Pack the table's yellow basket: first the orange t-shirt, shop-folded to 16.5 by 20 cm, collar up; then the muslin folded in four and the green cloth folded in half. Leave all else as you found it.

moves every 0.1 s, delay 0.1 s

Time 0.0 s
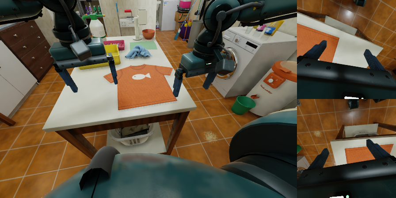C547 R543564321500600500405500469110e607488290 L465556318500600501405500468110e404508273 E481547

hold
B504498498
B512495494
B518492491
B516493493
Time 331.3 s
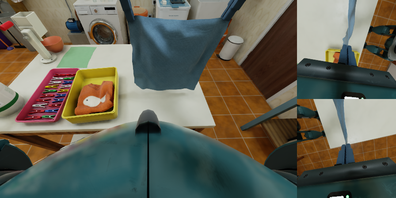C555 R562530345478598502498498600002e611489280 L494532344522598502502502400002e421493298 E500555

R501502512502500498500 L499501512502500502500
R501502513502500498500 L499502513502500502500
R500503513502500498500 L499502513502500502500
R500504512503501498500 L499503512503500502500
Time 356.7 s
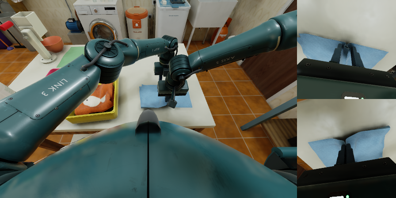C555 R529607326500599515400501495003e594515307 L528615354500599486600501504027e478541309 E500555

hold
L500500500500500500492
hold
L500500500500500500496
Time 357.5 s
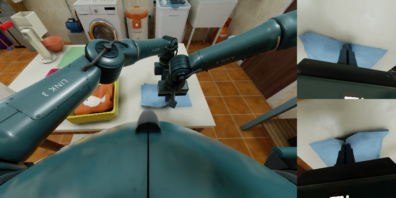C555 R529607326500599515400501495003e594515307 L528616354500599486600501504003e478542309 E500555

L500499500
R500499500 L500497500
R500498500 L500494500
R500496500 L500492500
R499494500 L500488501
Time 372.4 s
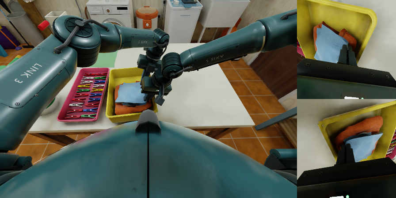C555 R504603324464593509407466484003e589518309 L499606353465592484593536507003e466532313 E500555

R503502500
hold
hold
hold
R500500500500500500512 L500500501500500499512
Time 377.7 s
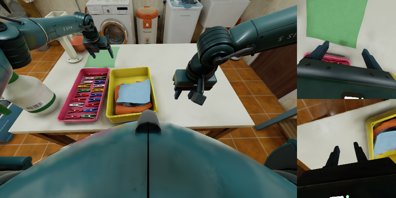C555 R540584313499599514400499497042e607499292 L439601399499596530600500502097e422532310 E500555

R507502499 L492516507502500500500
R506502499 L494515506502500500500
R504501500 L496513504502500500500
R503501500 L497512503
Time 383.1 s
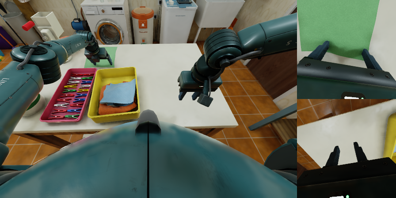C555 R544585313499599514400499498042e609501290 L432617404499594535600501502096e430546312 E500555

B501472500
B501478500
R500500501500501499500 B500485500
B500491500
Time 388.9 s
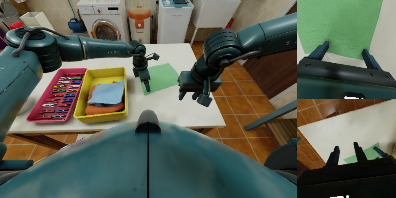C555 R544585313500599514400500498042e610501290 L504617359516599505527501404096e436537314 E500555

L494504471498512506500
L494504472498511506500
L493504473499509505500
L493503474499508504500
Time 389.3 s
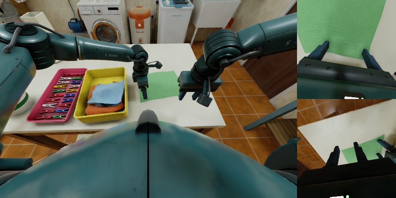C555 R544585313500599514400500498042e611501290 L501617346508600501507500400097e434534314 E500555

L492503476499507504500
L492503478499507503500
L493503481499506503500
L494503484499505503500
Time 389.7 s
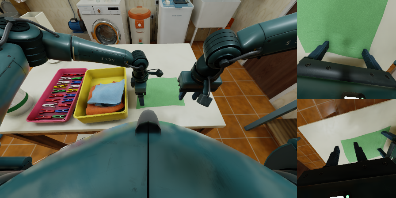C555 R544585313500599514400500498042e610501290 L499617336503600500496500400097e432532313 E500555

L495503488499503502500
L496502492499502501500
L497502495499501501500
hold
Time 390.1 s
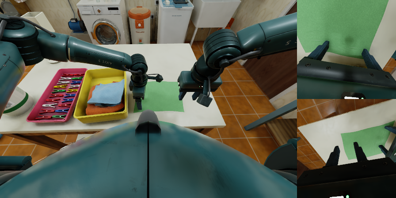C555 R544585313500599514400500498042e610501290 L497617331500600500490500400097e430531313 E500555

hold
hold
L499495500499499500500
R499501500 L500488501499498500500
L501483503499497500500
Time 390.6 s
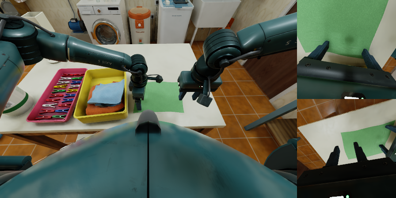C555 R544585313500599514400500498042e611501290 L497617330499600500490500400097e430530313 E500555

R499501500 L501483502
R499501500 L501489502
L500496500500499500500
hold
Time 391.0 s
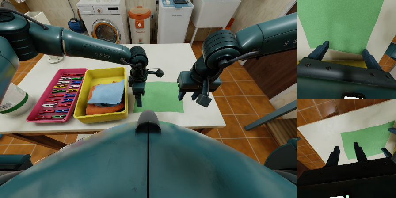C555 R543586313500599514400500498042e610501290 L497611331500600499493499400097e430527312 E500555

hold
L500500502500499500460
R500501500 L500500503500498500460
L501499504500496500460
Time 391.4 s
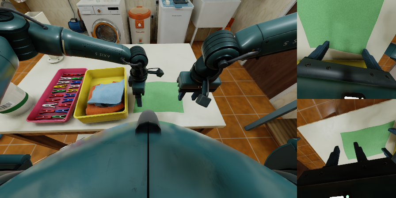C555 R543586313500599514400500498042e610501290 L497610331500600499494499400091e430527312 E500555

R499501500 L502498505500493500460
R499501500 L503497507500491500500
R499502500 L504497509500490500500
R498503500 L505497511500488500500
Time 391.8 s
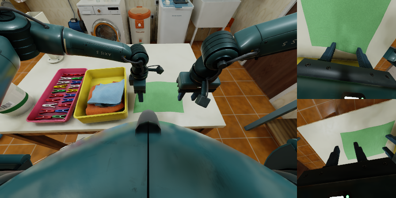C555 R543586313500599514400500498042e610501291 L498610334500600499503499400055e430527313 E500555

R497503500500499500500 L506496512500485500500
R496503501 L506496513500483500500
R496503501 L506496514500482500500
R495504501 L506496515500481500500
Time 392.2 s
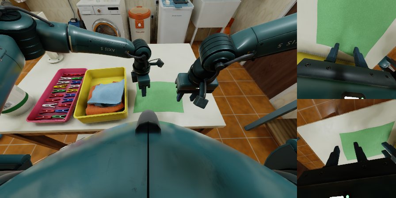C555 R542587313500599514400500498042e608501292 L500608339500600499524499403042e434527313 E500555

R495505501 L507496515500481500500
R494505500 L508497514500481500500
R494505500 L508497513500481500500
R493505501 L507497512500481500500
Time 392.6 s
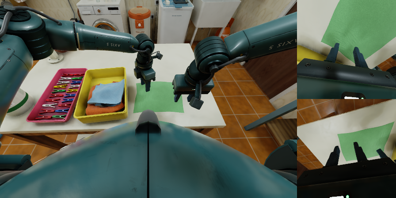C555 R540589313500599514400500498042e606502294 L503607345500600498549498413042e438528314 E500555

R493506502 L507498512500481500500
R493506501 L508499511500481500500
R493506501500500501500 L509500511500482501500
R491507501499500501500 L509500511500483501500
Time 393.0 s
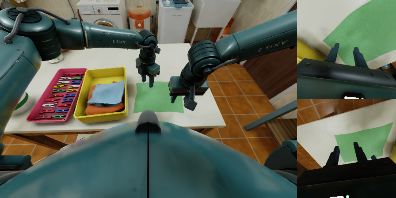C555 R537592314500599514400500498042e603503297 L506606350501600498571498430042e443529315 E500555

R489507502 L510500510500483500500
R488507503499500500500 L510501510500483500500
R487507503 L510501510500484500500
R487509503499500500500 L510501510499484501500
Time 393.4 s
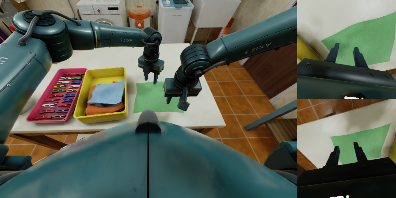C555 R533594315499599513400500498042e599505300 L510606353501600498585498447042e449530315 E500555

R486509503 L510501509499484501500
R486509503499500500500 L510501509500483500500
R486509503 L509501508500483500500
R488510503499500500500e485504508 L508502507500483500500
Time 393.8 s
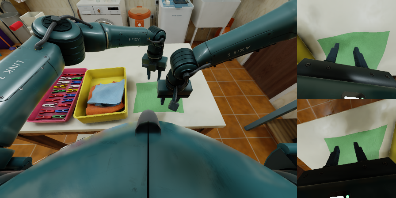C555 R527598316500599512400500498042e592507304 L514606358500600497596499472042e456532315 E500555

R489510502 L508502506500484501500
R490511502 L506502505500487501500
R491512502499500501500 L506503503500490500500
R493512502 L504505503500494500500
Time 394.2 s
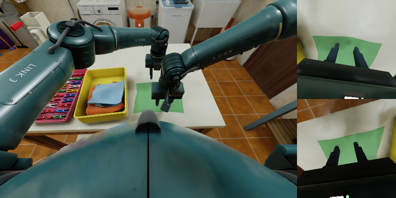C555 R522603317500599511400500498042e586510308 L518607360500600497600500494042e462534314 E500555

R495511501499500500500 L503507503500497500500
R496510501 L502507502
R496510501 L502506501500499500500
R497508501 L502505501
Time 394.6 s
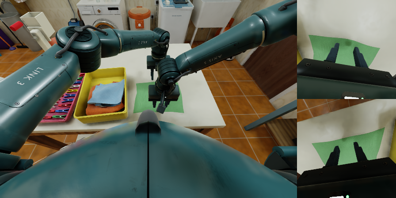C555 R520607318500600510400500498042e583513310 L519610361500600496600500501042e465536313 E500555

R498506501499500500500 L501505501
R499505501
L501502500501499500500
R500501500
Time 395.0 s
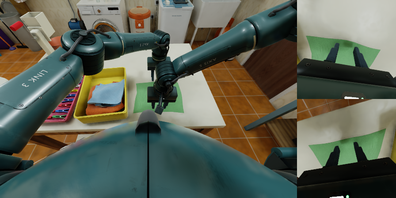C555 R519610318500600509400500498042e582515311 L519612362500600496600500501042e466538313 E500555

L500500500500500500500
hold
hold
R501503501 L500503499
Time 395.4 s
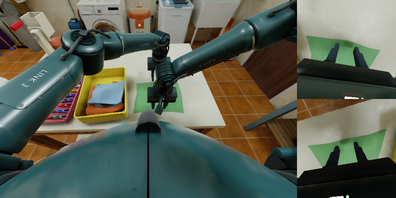C555 R519611318500600509400500498042e582515311 L519612362500600497600500502042e466538313 E500555

R501505501 L499505499
R502507501 L498507500
R502507502499500500500 L498507500
R502507502 L499507499
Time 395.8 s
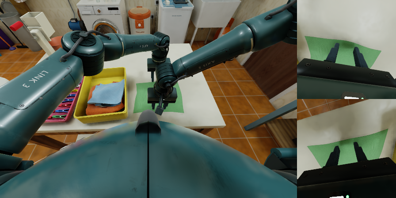C555 R519612319500600509400500497042e582517311 L519614361501600497600500502042e466539313 E500555

R501506501 L499506499
hold
R500501500
hold
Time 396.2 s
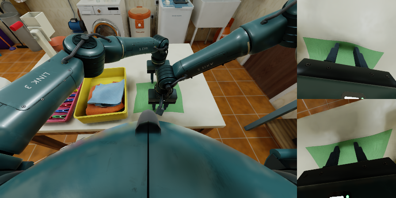C555 R520615319500600508400500497042e582518311 L519616361500600496600500502042e466540313 E500555

hold
R500501500 L500501501
R500502501 L500502500
R500503501 L500503500
R500503500 L500503500
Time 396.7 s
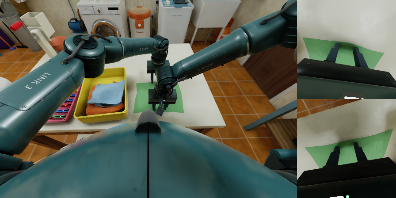C555 R520615319500600508400500498042e582519311 L519616361501600497600500502042e466540313 E500555

R500503500 L500504500
R500503500 L500504500
R500503500 L500503500
R500503500 L500503500
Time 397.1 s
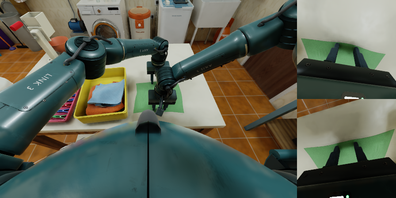C555 R520616320500600508400500497042e582519312 L519618361501600497600500502042e467541312 E500555

L500504500500500500497
hold
hold
R500504500
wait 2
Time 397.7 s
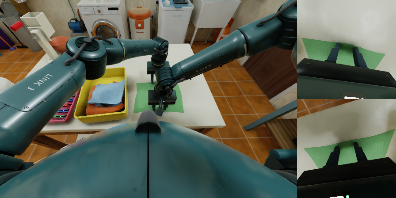C555 R520616320500600508400500497042e581520312 L519618362500600497600500502040e467542313 E500555

R500503500499500501460 L501504499499500500490
R500503500499500501460 L501504499499500500490
R500503500500500501461 L501504499499500500490
L500504500500500500490
L500504500500500500490
